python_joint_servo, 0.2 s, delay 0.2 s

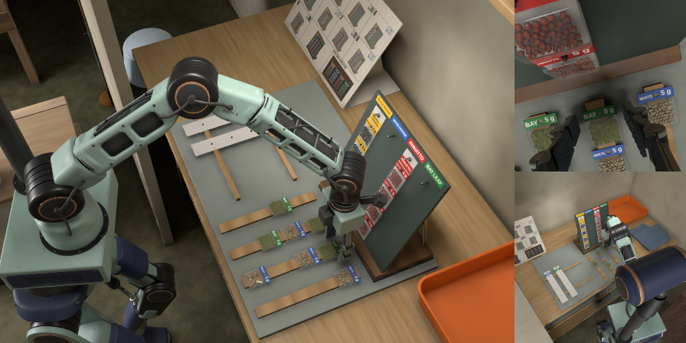R joints -14 53 -26 80 27 53 -37, 618 -18 50, 0 1 -100, 31 -95 -1, 58. Torso joints 383. Base. Camera 416 -723 1303, 2 60 -80, 100 -7 -3
arm.servo_j([-0.252, 0.934, -0.460, 1.394, 0.470, 0.926, -0.649])
arm.gripper.move(0.058)
torso.move(0.383)
base.move(0.000, 0.000, 0.000)

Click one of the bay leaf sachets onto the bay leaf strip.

arm.servo_j([-0.249, 0.943, -0.454, 1.396, 0.473, 0.912, -0.652])
